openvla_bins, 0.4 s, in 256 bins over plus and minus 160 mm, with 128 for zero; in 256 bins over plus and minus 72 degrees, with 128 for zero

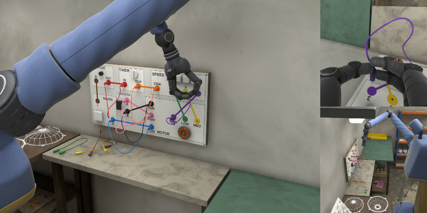R 121 -39 1339, 39 88 28, -83 21 52, 0, tips 0 -12 158, 15 2 159, -15 13 161. Base. Camera 1526, -1 -96 -29

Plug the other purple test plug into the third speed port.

135 126 141 127 126 127 0 128 126 130 128 130 129 128 130 129 128 128 128
